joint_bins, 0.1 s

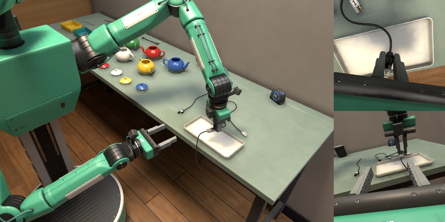R joints 37 0 -69 95 -132 15 -12, 453 321 98, 19 98 3, 98 -19 -1, 70. L joints -40 126 11 101 106 -54 -89, 541 517 67, 4 12 -99, 92 -40 -1, 16. Torso joints 610. Camera 956 -152 759, -57 53 -63, 68 73 0

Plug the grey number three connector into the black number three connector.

127 130 129 131 128 130 128 162 122 128 131 123 128 130 121 0 128
